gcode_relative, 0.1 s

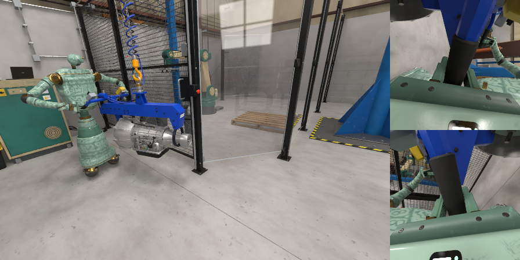R 383 -184 221, 16 94 -29, 46 -33 -82, 33. L 366 236 219, 21 -89 -40, -40 -45 80, 33. Base. Camera 2156 -1216 538, -41 84 -34, 90 42 -5

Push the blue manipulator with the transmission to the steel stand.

T1 G91 G1 X-4.0 Y-0.5 Z0.4 A0.0 B0.1 C-0.7 S0.4
T2 G91 G1 X0.1 Y0.0 Z0.0 A0.1 B0.1 C-0.6 S0.3
M100 (base) -0.1 -0.1 -0.1
